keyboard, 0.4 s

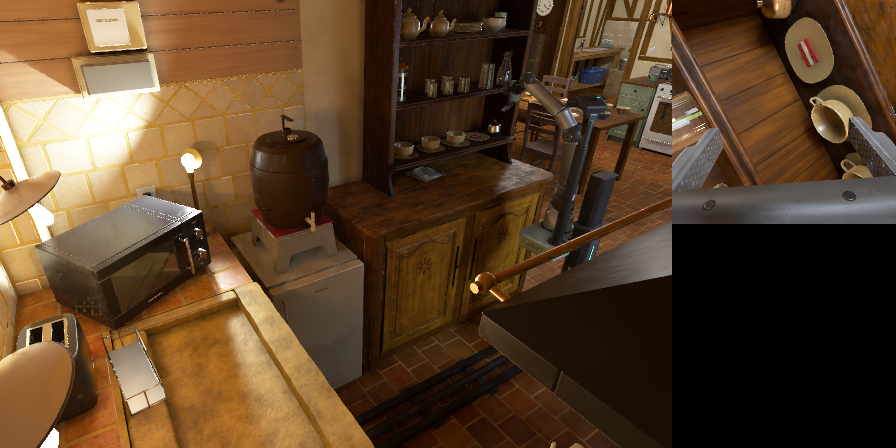R 939 575 2484, -18 61 77, -7 78 -63, 110. Base. Camera 1062, -1 48 88, 100 1 0

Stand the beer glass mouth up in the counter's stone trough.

> a10 r39 w29 i8 e5 j26
